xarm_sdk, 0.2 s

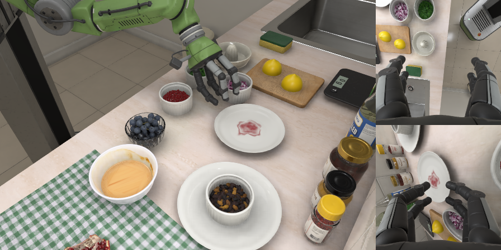R 585 -443 66, 41 -58 -70, -40 58 -71, 30, tips 18 -23 146, 18 23 146, -18 23 146, -18 -23 147. L 608 -96 250, 0 -15 -99, -73 68 -10, 126, tips 18 74 147, 18 -74 147, -18 -74 147, -18 74 147. Camera 449 -1010 530, 5 71 -70, 99 -10 -3
right.set_servo_cartesian([584.5, -443.2, 65.9, -134.6, 0.4, -144.9])
right.set_gripper_position(201)
right.move_thumb(18.4, -23.1, 146.4)
right.move_index(18.4, 22.7, 146.3)
right.move_middle(-18.4, 22.7, 146.3)
right.move_ring(-18.4, -22.9, 146.7)
left.set_servo_cartesian([608.2, -96.3, 250.1, -174.2, -6.4, -133.6])
left.set_gripper_position(850)
left.move_thumb(18.4, 74.0, 146.6)
left.move_index(18.4, -74.1, 146.5)
left.move_middle(-18.4, -74.1, 146.5)
left.move_ring(-18.4, 74.1, 146.5)

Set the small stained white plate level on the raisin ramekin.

right.set_servo_cartesian([585.8, -444.5, 47.5, -134.7, 0.4, -144.9])
right.set_gripper_position(200)
right.move_thumb(18.4, -22.6, 147.0)
right.move_index(18.4, 23.4, 146.6)
right.move_middle(-18.4, 23.5, 146.6)
right.move_ring(-18.4, -23.4, 146.5)
left.set_servo_cartesian([608.7, -96.9, 249.7, -174.1, -6.4, -133.6])
